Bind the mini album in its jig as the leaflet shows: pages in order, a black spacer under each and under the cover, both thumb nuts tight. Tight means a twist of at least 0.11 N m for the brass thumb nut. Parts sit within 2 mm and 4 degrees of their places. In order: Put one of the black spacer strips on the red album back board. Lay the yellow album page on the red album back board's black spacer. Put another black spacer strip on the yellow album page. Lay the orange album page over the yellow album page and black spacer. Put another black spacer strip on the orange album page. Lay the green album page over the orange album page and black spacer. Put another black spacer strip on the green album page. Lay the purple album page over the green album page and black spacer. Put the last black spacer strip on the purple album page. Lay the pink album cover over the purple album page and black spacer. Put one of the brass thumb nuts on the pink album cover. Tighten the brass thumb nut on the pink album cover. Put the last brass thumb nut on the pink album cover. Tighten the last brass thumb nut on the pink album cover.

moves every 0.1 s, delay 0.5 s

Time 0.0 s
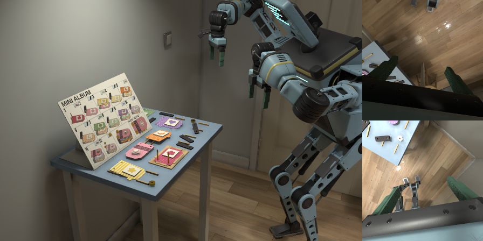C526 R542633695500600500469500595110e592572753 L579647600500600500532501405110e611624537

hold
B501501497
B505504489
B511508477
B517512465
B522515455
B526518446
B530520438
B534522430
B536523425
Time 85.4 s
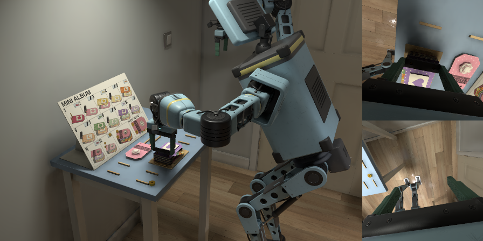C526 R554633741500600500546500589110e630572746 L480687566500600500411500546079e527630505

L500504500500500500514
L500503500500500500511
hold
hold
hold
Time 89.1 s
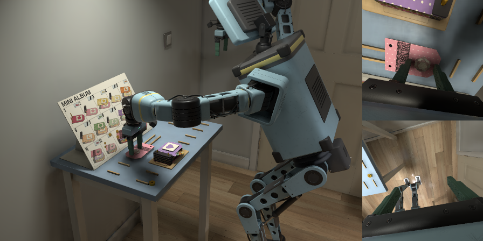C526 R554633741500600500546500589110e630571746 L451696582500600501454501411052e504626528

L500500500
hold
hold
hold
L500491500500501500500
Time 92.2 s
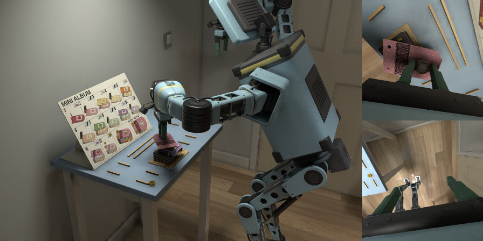C526 R554633741500600500545500589110e630571746 L480682588499600500476500597036e512624517

L516505503500516500500
L510504502500508500500
hold
hold
hold
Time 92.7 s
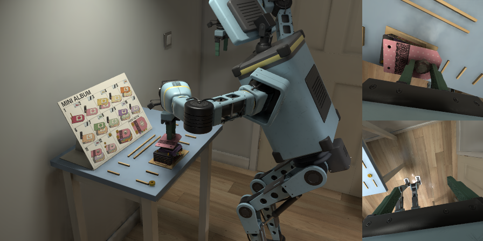C526 R554633741500600500546500589110e630571746 L489682589500600501536499593036e513625516

L496500493
L493500486
L492500484500500500500
L493501488
L495503492
L498504496
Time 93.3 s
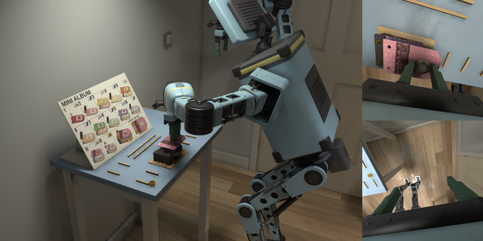C526 R554633741500600500546500589110e630571746 L492684590500600501546499589036e514625515

L499505499
L500507500
L500507500
L500506500
L500504500
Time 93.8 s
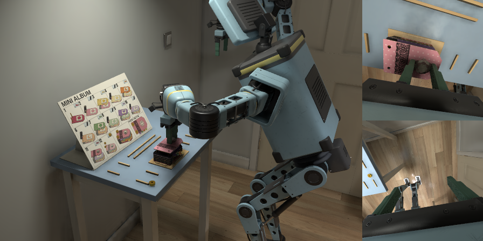C526 R554633741500600500546500589110e630571746 L489684583500600501546499589036e518627511

hold
hold
hold
L500500500500500500514
hold
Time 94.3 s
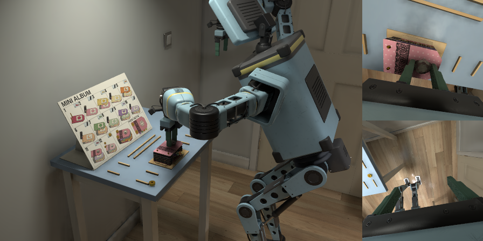C526 R554633741500600500546500589110e630571746 L489688583500600501546499589036e518628511

hold
hold
hold
hold
L500491500
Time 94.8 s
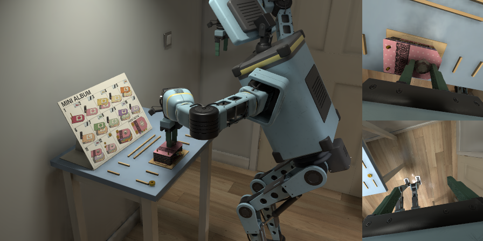C526 R554633741500600500546500589110e630571746 L489688583500600501546500589036e518628511

L501482503500500500497
Re499500500 L505479517500497500507e489488511
L511483534500494500496
L515488548500489500500
L518494556500485499496
L519498558500483500500e466483553
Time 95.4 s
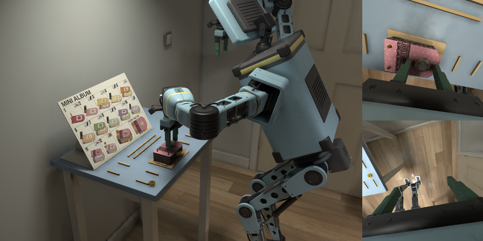C526 R554633741500600500546500589110e630571746 L489686583499600501546500589050e518627511

L519500559500482500497e469485557
Re500502502 L519500559500482500500e474487560
L519501558500482500500e479491562
L519501558501482500500e485492561
L519501558501482500500e490493562
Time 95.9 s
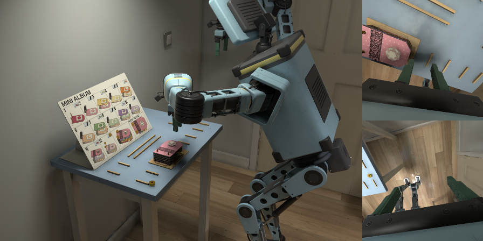C526 R554633741500600500546500589110e630571746 L496679605500600501529499596040e506621525

L518505557500483500500e495495563
L517509556501483500503
L515518547501485500500
L512524537501489500495
L507525521500493500500
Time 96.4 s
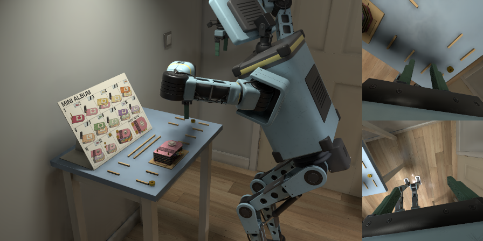C526 R554633741500600500546500589110e630572747 L506679637500600500496500600037e492614558

L502520509e501508512
L500511502
hold
hold
hold
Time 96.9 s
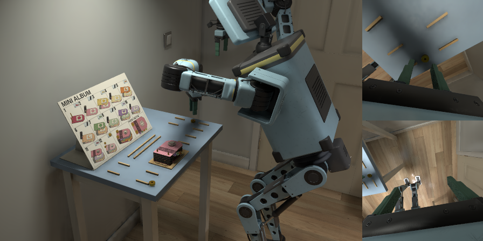C526 R554633741500600500546500589110e630571747 L514687662500600500470500596035e492616588

L499506500
L498512499
L498515499
L499514499501500499500
L500512500
L500510500
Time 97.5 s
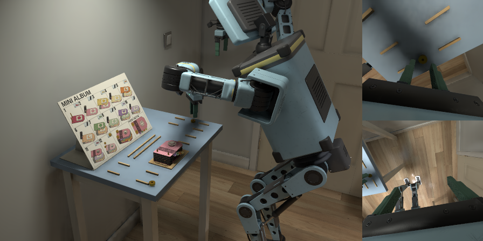C526 R554633741500600500546500589110e630572747 L514691663500600500469500595035e492618591

hold
hold
L500500500
L500500500500500500477
hold
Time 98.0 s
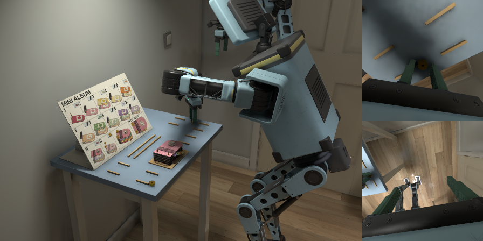C526 R554633741500600500546500589110e630572747 L514698663501600501469499595035e491623591

hold
hold
hold
hold
L500492500
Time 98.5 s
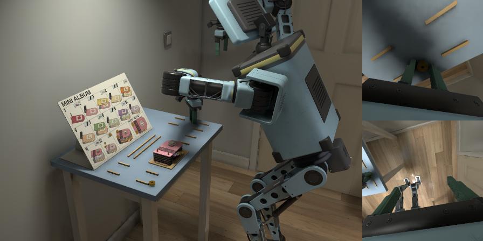C526 R554633741500600500546500589110e630572747 L514700663501600501469499595025e491624591

L500482499500499501500
L498469496500492501500e501480494
L497463492500483500500e502475489
L493466485499474499500
L490475479499469499500
L489484474500467500500
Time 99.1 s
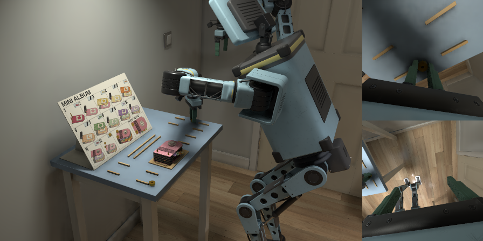C526 R554633741500600500546500589110e630572747 L514697663501600501469499595022e491623591

L488488471500466501500e500490468
L487493470499466500500e501491467
L487496470499466500500e502494469
L487498470500466500500e503497468
L487499470500466500500
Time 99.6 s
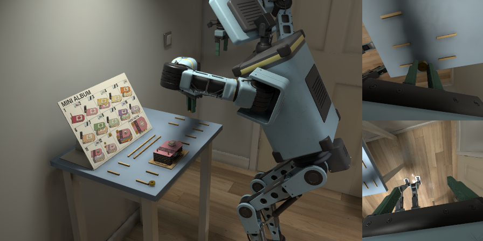C526 R554633741500600500546500589110e630572747 L510682655500600501434500575022e492613583

L488500470499466500500
L487500470499467500500
L487500470500467500500e507501468
L487500470500466500500e509499468
L487500469499466500500
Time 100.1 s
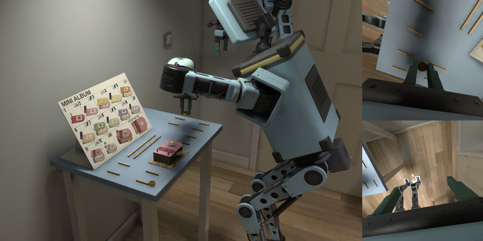C526 R554633741500600500546500589110e630572747 L504679639499600501402499520022e492610566

L487500470499467500500
L487499470500467500500
L487500470500466500500
L487500469500466500500e514503473
L487500470499466500500
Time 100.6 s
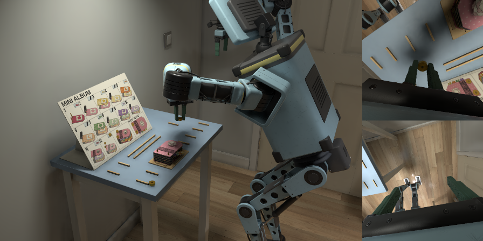C526 R554634741500600500546500589110e630571747 L497679623499600500409500459022e496610548

L488499470500466500500
L487500470500467500500
L487500470500467500500
L487500470499466500500
L487500470499466500500
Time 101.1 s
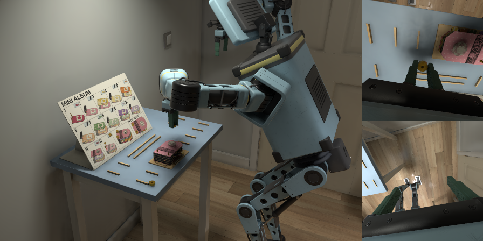C526 R554633741500600500546500589110e630572747 L490679606500600500451500413022e502613533

L487500470500466500500
L487501470500467501500
L487501470500467501500
L486503467499469500500
L485505465500474500500
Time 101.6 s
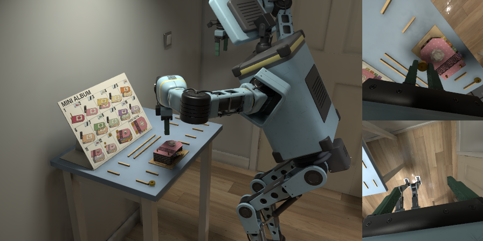C526 R554633741500600500546500589110e630572747 L483679590501600500511500401022e511618520

L488508471500483500500
L492509481500492500500
L496506492
L499502498
hold
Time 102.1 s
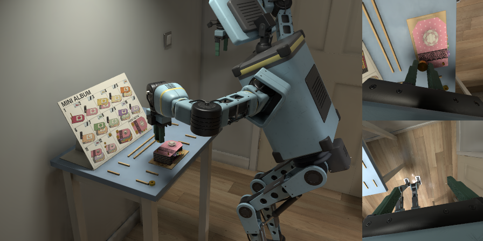C526 R554633741500600500546500589110e630572747 L476680573500600501566500424022e519624511

hold
L502501503
L503503506
L504503508
L504503506
L502503503
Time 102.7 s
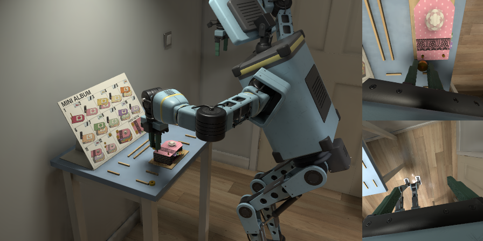C526 R554633741500600500546500589110e630572747 L473682566500600501574500432022e523627507

L501504501
L500504501
L500504500
L500504500
L500504500
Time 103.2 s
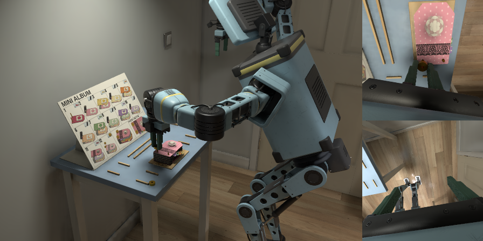C526 R554633741500600500546500589110e630572747 L474684569500600501574500432022e522627508

hold
hold
hold
hold
L500501500500523500500
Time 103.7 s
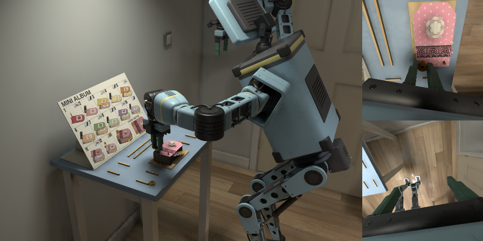C526 R554633741500600500546500589110e630572747 L475686569500600501574500432022e522627508

L500501499500547500500
L500501499500557500500
L500501499500557500500
L500501499500557500500e500498500
L500501499500557500500
L500501499500557500500
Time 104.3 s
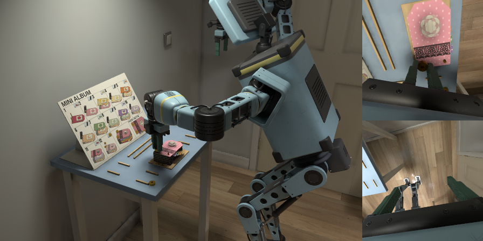C526 R554633741500600500546500589110e630572747 L475686569500600501556501417022e522627508

L500501499500558500500
L500501499500558500500
L500501499500557500500
L500501500500557499500
Re500500499 L499501500500557499500e499497501
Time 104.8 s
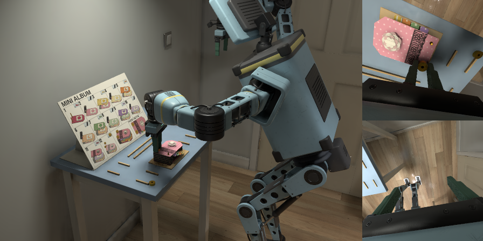C526 R554633741500600500546500589110e630571747 L475686569500600501456500410022e522627508

L500501500501557500500
L500501500501557500500
L500501500500557500500
L499501500500557500500
L499501500500558500500
